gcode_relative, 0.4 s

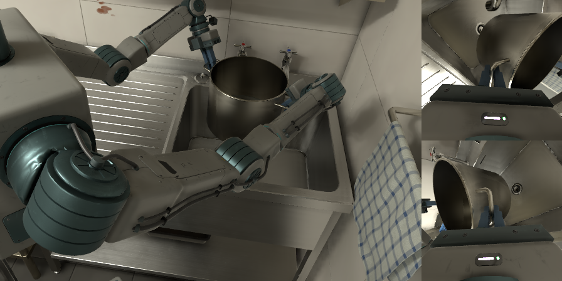R 818 -1 477, 13 63 -76, 18 -77 -61, 9. L 761 310 472, 6 -54 -84, 22 -81 54, 9. Camera 22 -548 1197, 48 54 -69, 79 -61 7

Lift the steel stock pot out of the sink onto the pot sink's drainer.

T1 G91 G1 X-42.0 Y40.8 Z4.3 A8.7 B3.0 C5.4 S0.0
T2 G91 G1 X-66.6 Y33.2 Z2.8 A-0.3 B0.2 C4.9 S0.0
